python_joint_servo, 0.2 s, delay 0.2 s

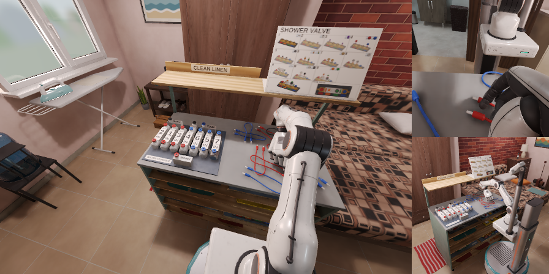R joints 8 51 64 -63 136 152, 574 -170 888, -14 -41 -90, -93 36 -2, 44, tips 22 21 174, 21 111 176, 9 62 105, -14 57 94, -30 56 84. Torso joints 470. Base. Head 14 43. Camera 23 175 1541, 71 17 -69, 23 -97 0
arm.servo_j([0.139, 0.884, 1.119, -1.101, 2.369, 2.661])
arm.gripper.move(0.044)
arm.move_thumb(0.022, 0.021, 0.174)
arm.move_index(0.021, 0.111, 0.176)
arm.move_middle(0.009, 0.062, 0.105)
arm.move_ring(-0.014, 0.057, 0.094)
arm.move_little(-0.030, 0.056, 0.084)
torso.move(0.470)
base.move(0.000, 0.000, 0.000)
head.move(0.236, 0.757)

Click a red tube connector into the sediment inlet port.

arm.servo_j([0.140, 0.888, 1.124, -1.086, 2.349, 2.676])
arm.move_thumb(0.020, 0.021, 0.174)
arm.move_middle(0.009, 0.062, 0.106)
arm.move_ring(-0.014, 0.057, 0.093)
